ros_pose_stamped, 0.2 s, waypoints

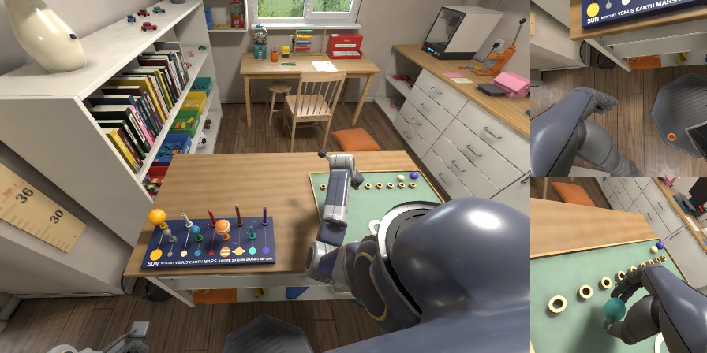R 427 -563 79, -1 0 -100, 16 -99 0, 29, tips 15 24 125, 24 68 126, 6 69 125, -10 41 59, -22 41 53. L 187 213 136, -52 -9 -85, -84 -14 53, 96, tips 15 12 123, 21 -106 124, 4 -106 125, -13 -107 122, -28 -104 102. Base. Head -26 48. Camera 103 -36 728, 60 -30 -74, -45 -90 0
right_pose: {position: {x: 0.4265, y: -0.5629, z: 0.0791}, orientation: {x: -0.997, y: -0.080, z: 0.003, w: 0.002}}
right_gripper: {position: 0.0291}
right_thumb: {thumb_x: 0.0151, thumb_y: 0.0243, thumb_z: 0.1246}
right_index: {index_x: 0.0238, index_y: 0.0681, index_z: 0.1257}
right_middle: {middle_x: 0.0060, middle_y: 0.0688, middle_z: 0.1253}
right_ring: {ring_x: -0.0097, ring_y: 0.0406, ring_z: 0.0587}
right_little: {little_x: -0.0215, little_y: 0.0406, little_z: 0.0529}
left_pose: {position: {x: 0.1872, y: 0.2133, z: 0.1357}, orientation: {x: 0.736, y: -0.619, z: -0.177, w: 0.211}}
left_gripper: {position: 0.0960}
left_thumb: {thumb_x: 0.0150, thumb_y: 0.0120, thumb_z: 0.1231}
left_index: {index_x: 0.0211, index_y: -0.1057, index_z: 0.1242}
left_middle: {middle_x: 0.0040, middle_y: -0.1062, middle_z: 0.1253}
left_ring: {ring_x: -0.0125, ring_y: -0.1069, ring_z: 0.1215}
left_little: {little_x: -0.0281, little_y: -0.1044, little_z: 0.1022}
base: {forward: 0.0000, left: 0.0000, turn_left: 0.000}
head: {pan: -0.461, tilt: 0.837}

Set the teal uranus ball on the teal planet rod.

right_pose: {position: {x: 0.4265, y: -0.5630, z: 0.0802}, orientation: {x: -0.997, y: -0.080, z: 0.003, w: 0.002}}
right_gripper: {position: 0.0143}
right_thumb: {thumb_x: 0.0153, thumb_y: 0.0317, thumb_z: 0.1232}
right_index: {index_x: 0.0229, index_y: 0.0640, index_z: 0.1248}
right_middle: {middle_x: 0.0060, middle_y: 0.0652, middle_z: 0.1243}
right_ring: {ring_x: -0.0097, ring_y: 0.0417, ring_z: 0.0577}
right_little: {little_x: -0.0213, little_y: 0.0408, little_z: 0.0527}
left_pose: {position: {x: 0.1873, y: 0.2132, z: 0.1357}, orientation: {x: 0.735, y: -0.619, z: -0.176, w: 0.212}}
base: {forward: -0.0001, left: -0.0002, turn_left: 0.000}
head: {pan: -0.460, tilt: 0.837}
